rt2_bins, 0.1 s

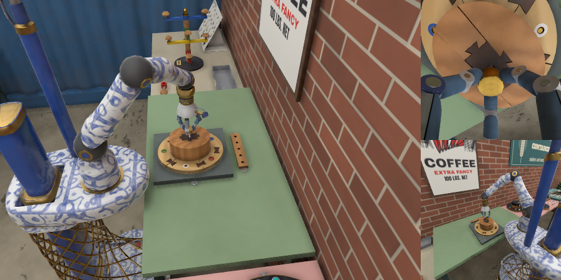R 409 225 166, 0 0 -100, -94 -35 0, 25, tips 0 -20 146, 18 10 146, -18 10 145. Base. Camera 380 -859 1068, 8 74 -67, 99 -13 -2

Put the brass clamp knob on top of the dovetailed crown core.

0 128 128 127 130 127 128 238 128 128 128 128 128 128 128 128 128 128 128 128
